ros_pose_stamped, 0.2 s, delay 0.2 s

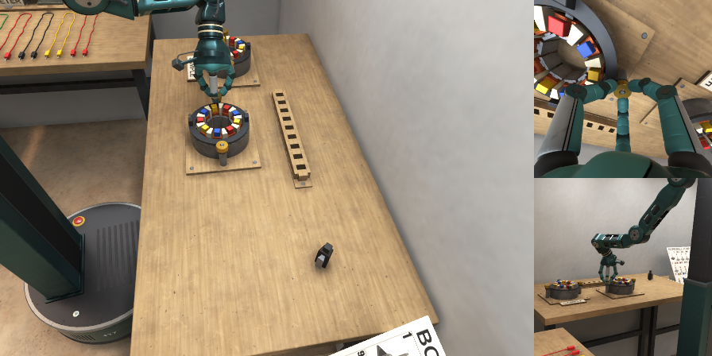R 507 35 84, 1 1 -100, 23 97 1, 21, tips 0 -19 152, 15 9 152, -17 10 152. Base. Camera 387 -712 665, 22 58 -78, 95 -30 5
pose: {position: {x: 0.5070, y: 0.0346, z: 0.0840}, orientation: {x: 0.116, y: 0.993, z: 0.003, w: 0.003}}
gripper: {position: 0.0209}
thumb: {thumb_x: 0.0000, thumb_y: -0.0190, thumb_z: 0.1519}
index: {index_x: 0.0154, index_y: 0.0089, index_z: 0.1520}
middle: {middle_x: -0.0170, middle_y: 0.0098, middle_z: 0.1518}
base: {forward: 0.0000, left: 0.0000, turn_left: 0.000}

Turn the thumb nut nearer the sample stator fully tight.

pose: {position: {x: 0.5075, y: 0.0341, z: 0.0846}, orientation: {x: 0.540, y: 0.842, z: 0.003, w: 0.000}}
gripper: {position: 0.0180}
thumb: {thumb_x: 0.0000, thumb_y: 0.0099, thumb_z: 0.1340}
index: {index_x: -0.0195, index_y: -0.0110, index_z: 0.1240}
middle: {middle_x: 0.0170, middle_y: -0.0102, middle_z: 0.1239}
